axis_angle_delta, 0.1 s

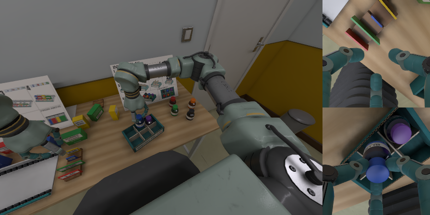R 457 -68 969, 0 0 -100, -87 -50 0, 25, tips 0 -19 147, 19 12 146, -17 10 146. L 402 255 1009, 0 0 -100, 96 -26 0, 39, tips 0 28 146, 24 -14 147, -24 -14 147. Base. Head -25 47. Camera 99 -32 1408, 62 -28 -73, -42 -91 0

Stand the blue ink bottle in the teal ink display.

right position: -0.1 0.1 -0.2; rotation: 0.97 0.03 -0.24 0.1; gripper: 1.1; thumb: 0.0 1.7 -0.8; index: -2.0 -1.4 -1.2; middle: 2.0 -1.0 -1.1
left position: 0.0 0.0 0.0; gripper: 3.9; thumb: 0.0 -0.1 0.0; index: -0.1 0.0 0.0; middle: 0.0 0.0 0.0
base: 0.0 0.0 0.0
head: 0.1 0.0
